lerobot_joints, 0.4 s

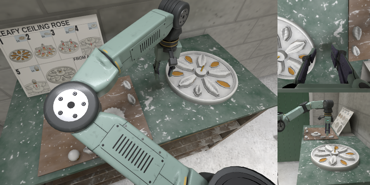R joints -49 110 76 106 67 97 129, 671 -67 119, 0 -1 -100, 17 98 -1, 46. Torso joints 617. Base. Camera 296 145 553, 57 -15 -80, -29 -96 -2
{"j1.pos": -48.9, "j2.pos": 109.6, "j3.pos": 75.6, "j4.pos": 106.3, "j5.pos": 66.8, "j6.pos": 97.1, "j7.pos": 128.5, "grip.pos": 39, "t1.pos": 617.3, "forward.pos": 0.0, "left.pos": 0.0, "turn_left.pos": 0.0}

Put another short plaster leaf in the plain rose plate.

{"j1.pos": -55.6, "j2.pos": 108.9, "j3.pos": 78.0, "j4.pos": 98.7, "j5.pos": 69.4, "j6.pos": 98.2, "j7.pos": 126.5, "grip.pos": 39, "t1.pos": 617.4, "forward.pos": -0.2, "left.pos": 0.1, "turn_left.pos": 0.0}
